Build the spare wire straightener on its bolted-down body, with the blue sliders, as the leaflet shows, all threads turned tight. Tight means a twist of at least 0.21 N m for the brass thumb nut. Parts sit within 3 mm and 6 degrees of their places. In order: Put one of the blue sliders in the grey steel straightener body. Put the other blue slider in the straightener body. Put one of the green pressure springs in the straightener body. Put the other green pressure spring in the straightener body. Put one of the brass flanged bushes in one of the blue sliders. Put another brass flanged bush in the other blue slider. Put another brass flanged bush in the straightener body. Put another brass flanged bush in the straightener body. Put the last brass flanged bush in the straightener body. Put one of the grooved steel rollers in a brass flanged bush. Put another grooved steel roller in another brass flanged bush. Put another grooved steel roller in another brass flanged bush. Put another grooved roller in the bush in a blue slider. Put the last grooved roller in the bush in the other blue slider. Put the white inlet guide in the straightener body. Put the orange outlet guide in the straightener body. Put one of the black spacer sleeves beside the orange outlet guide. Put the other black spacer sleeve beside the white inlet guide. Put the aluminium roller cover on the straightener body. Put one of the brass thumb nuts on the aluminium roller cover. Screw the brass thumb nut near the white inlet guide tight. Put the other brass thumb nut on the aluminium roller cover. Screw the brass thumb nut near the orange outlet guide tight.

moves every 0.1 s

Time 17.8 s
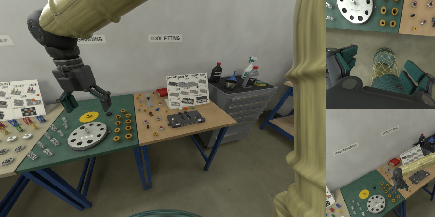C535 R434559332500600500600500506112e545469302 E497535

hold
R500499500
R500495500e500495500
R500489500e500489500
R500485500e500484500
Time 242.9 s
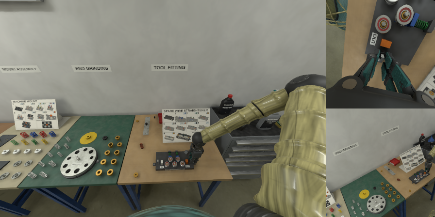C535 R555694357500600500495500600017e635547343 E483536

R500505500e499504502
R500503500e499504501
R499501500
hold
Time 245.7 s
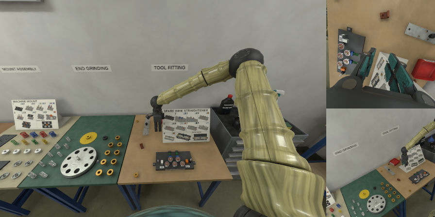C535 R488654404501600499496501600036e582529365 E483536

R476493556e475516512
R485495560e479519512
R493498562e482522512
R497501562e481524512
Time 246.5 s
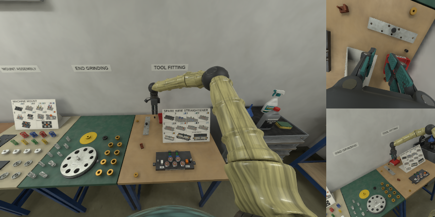C535 R481653450500600499496501600036e562548375 E483536

R502501523e491511503
R502507512
R502516505
R501527501
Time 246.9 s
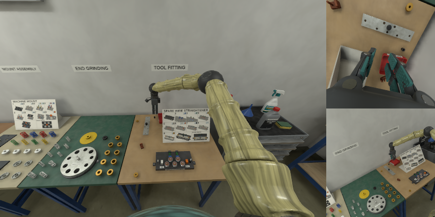C535 R481658457500600500496500600036e558553376 E483536

R500539500
R500543500e495526505
R501541499
R501533499
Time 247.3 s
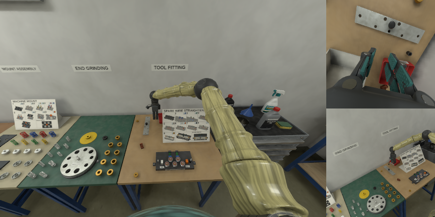C535 R482676457500600500496500600036e555563378 E483536

R500524499
R499517499
R500510500
R501506500
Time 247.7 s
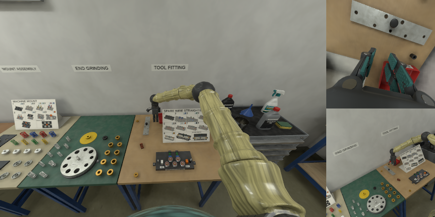C535 R482682457501600500496500600036e553568379 E483536

hold
hold
hold
hold
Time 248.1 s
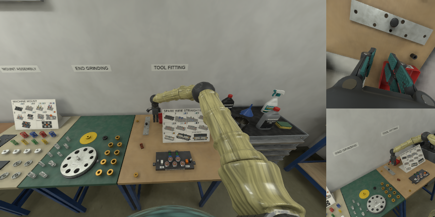C535 R482683457500600500496500600036e553568379 E483536

B504500500
B514500500
B526500500
B534500500
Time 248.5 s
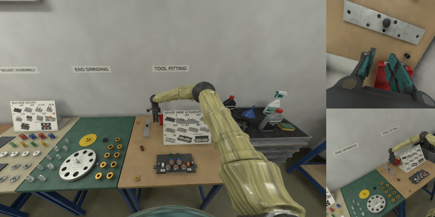C535 R482682458500600500496500600036e554568378 E483536

B535500499
B528500499
B516500500
hold
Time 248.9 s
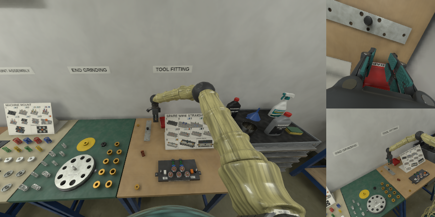C536 R482684456500600499496501600036e554568377 E483536

R500495495
hold
hold
hold
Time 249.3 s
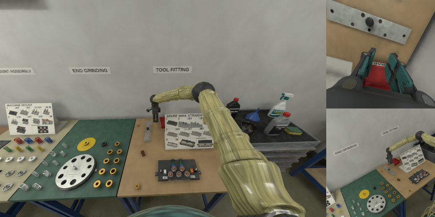C535 R482683457500600500496500600036e553568378 E483536

hold
hold
hold
hold
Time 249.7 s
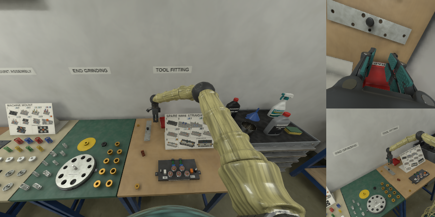C535 R482682458500600500496500600036e553568379 E483536

R499502504
R498502508
R495504513
R492507519
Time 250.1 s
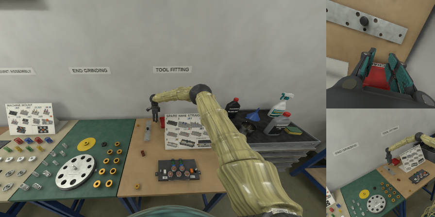C535 R480684462500600500496500600036e550571379 E483536

R492509521
R493508521
R495508516
R496507511
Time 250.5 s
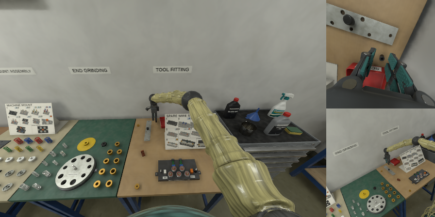C535 R477688470500600499496501600036e540581379 E483536

R497506506
R498505502
R500504501
R501502500
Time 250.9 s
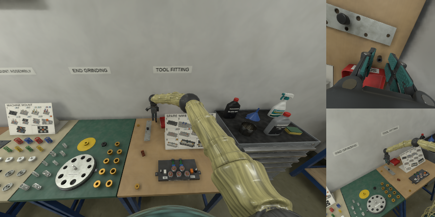C535 R477690471500600500496500600036e537585379 E483536

R500502499
hold
hold
R500500500
hold
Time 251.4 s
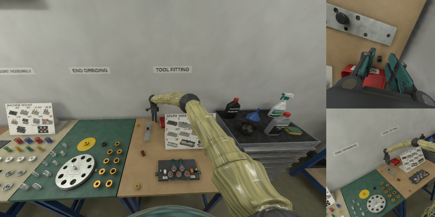C535 R477691471500600500496500600036e537585379 E483536

hold
hold
R499503500
R499507500500500501500
R499512500
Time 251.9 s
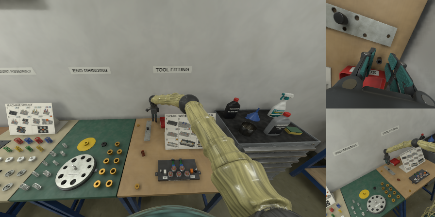C535 R477693471500600500496500600036e537586379 E483536

R500514501
R500514501
R500512500
R499509499
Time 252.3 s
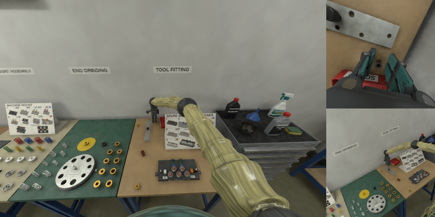C535 R477699472500600500496500600036e535591378 E483536

R499505499
hold
R500500500
R500499500500500500473
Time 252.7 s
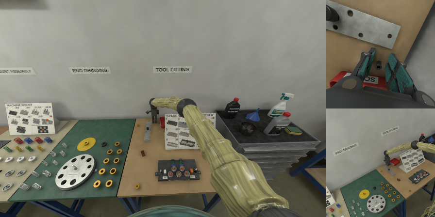C535 R477700472500600500496500600036e534592378 E483536

hold
hold
hold
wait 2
R500495500
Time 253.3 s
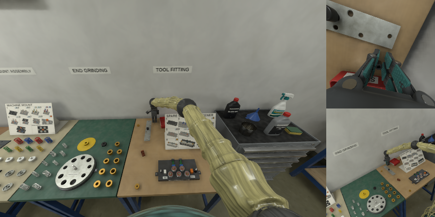C535 R477700472499600500496500600016e534592378 E483536

R500488500e506495502
R500477499
R500469497
R499467489
